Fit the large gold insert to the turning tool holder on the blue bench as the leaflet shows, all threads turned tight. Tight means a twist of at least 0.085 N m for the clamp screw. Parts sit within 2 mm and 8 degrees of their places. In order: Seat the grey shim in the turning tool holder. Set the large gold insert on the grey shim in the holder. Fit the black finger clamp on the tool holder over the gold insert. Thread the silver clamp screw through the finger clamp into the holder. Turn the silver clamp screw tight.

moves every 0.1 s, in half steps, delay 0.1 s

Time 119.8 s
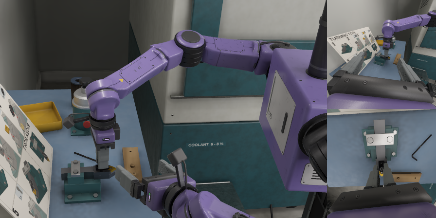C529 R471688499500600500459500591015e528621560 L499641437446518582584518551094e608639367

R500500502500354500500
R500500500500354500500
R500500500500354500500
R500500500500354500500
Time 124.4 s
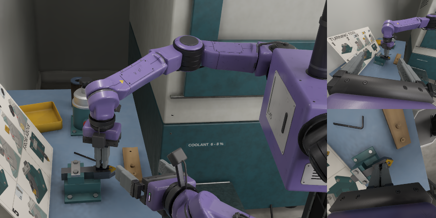C529 R471689499500600500597500477007e527626561 L499641437446518582584518551094e608639367

R500500500500584502500
R500500500500546502500
hold
hold
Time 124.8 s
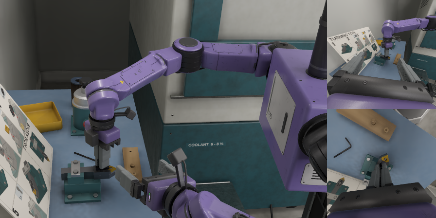C529 R471689499500600500571500430007e527627561 L499641437446518582584518551094e608639367

hold
hold
R500500500500500500510
R500500500500500500508
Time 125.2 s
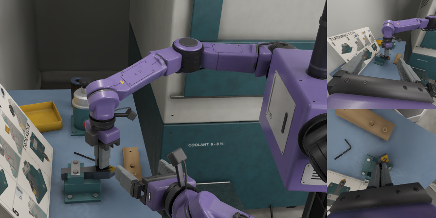C529 R471689499500600500570500428007e527627561 L499641437446518582584518551094e608639367

hold
hold
R500500500500480500500
R500500500500448500500
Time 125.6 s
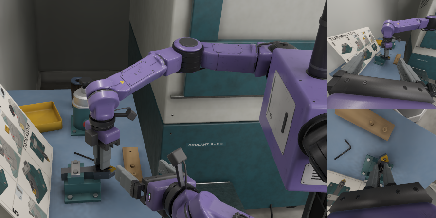C529 R471689499500600500570500428015e527627561 L499641437446518582584518551094e608639367

R500500500500412500500
R500500500500386500500
R502500500500370500500
R500500502500364500500
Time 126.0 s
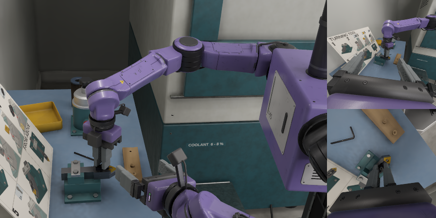C529 R471689499500600500592500461015e527626561 L499641437446518582584518551094e608639367

R500498502500362500500
R500498502500362500500
R500498500500362500500
R500500500500362500500
